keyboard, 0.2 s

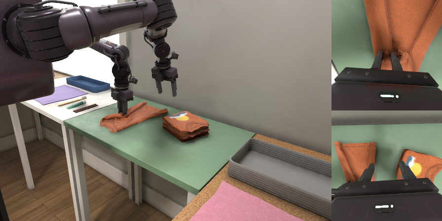R 14 340 1065, 15 97 19, 82 -2 -57, 70. L -201 456 1086, -1 100 0, 75 1 -66, 23. Base. Camera 482, 1 38 93, 100 -2 0

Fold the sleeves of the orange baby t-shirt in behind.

L> s1 x1
